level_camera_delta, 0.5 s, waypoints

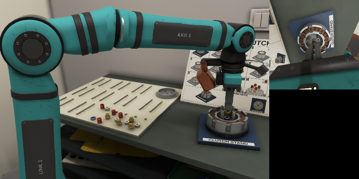R 289 353 693, 0 100 0, -28 0 -96, 6. Camera 1312, -2 37 93, 100 6 0

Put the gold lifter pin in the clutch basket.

R499504500500500500494
